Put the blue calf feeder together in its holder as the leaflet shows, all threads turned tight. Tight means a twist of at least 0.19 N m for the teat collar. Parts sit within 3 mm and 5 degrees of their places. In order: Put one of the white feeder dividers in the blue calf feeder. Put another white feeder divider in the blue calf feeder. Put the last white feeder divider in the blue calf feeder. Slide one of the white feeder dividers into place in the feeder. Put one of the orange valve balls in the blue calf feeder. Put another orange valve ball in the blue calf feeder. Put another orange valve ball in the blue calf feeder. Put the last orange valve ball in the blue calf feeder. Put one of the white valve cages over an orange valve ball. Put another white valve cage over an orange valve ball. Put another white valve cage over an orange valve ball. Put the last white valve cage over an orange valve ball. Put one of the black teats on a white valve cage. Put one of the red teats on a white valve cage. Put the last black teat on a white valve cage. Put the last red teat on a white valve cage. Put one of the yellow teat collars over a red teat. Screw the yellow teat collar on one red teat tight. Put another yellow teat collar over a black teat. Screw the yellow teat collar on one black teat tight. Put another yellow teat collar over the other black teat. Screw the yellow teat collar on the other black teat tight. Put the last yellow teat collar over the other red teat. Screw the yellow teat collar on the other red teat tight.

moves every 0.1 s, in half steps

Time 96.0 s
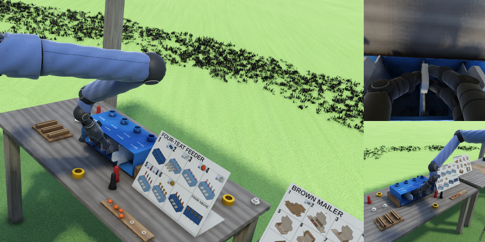C525 R436748677535584543428495569005t500486675i515514677m485514678e484609592

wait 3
Rt500517492i500485493m500484492
R498496500t500506498i500495498m500494498
Rt500499500i500501500m500501500
Rt500498500i500502500m500502500
Rt500497500i500503500m500503500
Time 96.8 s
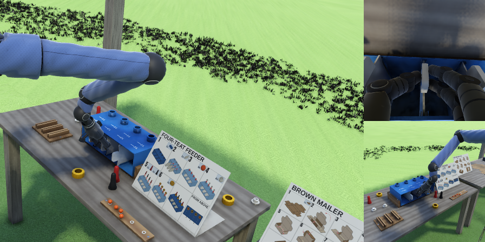C525 R437748677535583543428495569010t500483676i515516678m485516678e484609592

Rt500496500i500504500m500504500
Rt500493500i500506500m500507500
Ri500506500
hold
